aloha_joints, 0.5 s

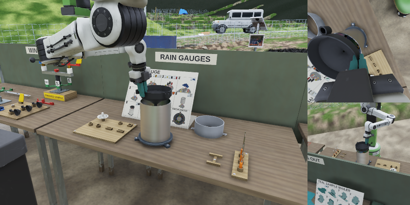R joints -80 77 94 117 -75 -82 78, 712 111 267, 16 -7 -98, -89 42 -17, 7. Torso joints 541. Base. Camera -148 -286 548, 88 35 -33, 37 -93 0
[-1.392, 1.347, 1.640, 2.038, -1.304, -1.440, 1.364, 0.08, 0.541, 0.000, 0.000, 0.000]

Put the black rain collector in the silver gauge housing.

[-1.396, 1.341, 1.663, 2.033, -1.288, -1.416, 1.367, 0.00, 0.541, 0.000, 0.000, 0.000]
